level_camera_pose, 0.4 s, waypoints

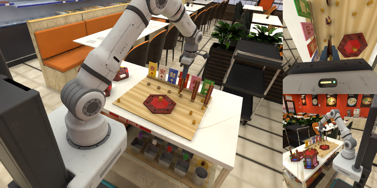R 276 470 863, 0 100 0, -49 0 -87, 13. Base. Camera 1528, 3 58 81, 100 -6 0
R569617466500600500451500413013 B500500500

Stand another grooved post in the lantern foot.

R551613480500600500501500400006
